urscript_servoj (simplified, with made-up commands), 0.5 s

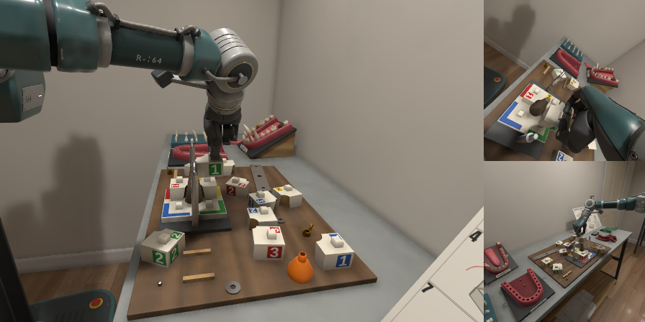R joints 102 71 -105 90 128 -69 -68, 505 -291 972, 0 1 -100, 19 98 1, 4, tips 18 33 106, 19 59 108, 7 45 63, -10 42 56, -22 42 51. Torso joints 663. Camera 378 -785 1151, 34 88 -34, 94 -35 5
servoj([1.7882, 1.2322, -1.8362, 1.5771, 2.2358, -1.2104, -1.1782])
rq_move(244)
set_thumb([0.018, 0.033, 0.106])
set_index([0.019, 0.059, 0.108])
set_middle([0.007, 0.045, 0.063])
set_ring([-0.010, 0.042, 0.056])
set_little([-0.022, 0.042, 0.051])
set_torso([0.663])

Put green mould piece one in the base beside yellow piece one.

servoj([1.6890, 1.2164, -1.8941, 1.5526, 2.2537, -1.1172, -1.3149])
rq_move(255)
set_thumb([0.018, 0.039, 0.103])
set_index([0.020, 0.051, 0.104])
set_middle([0.007, 0.045, 0.062])
set_ring([-0.010, 0.042, 0.057])
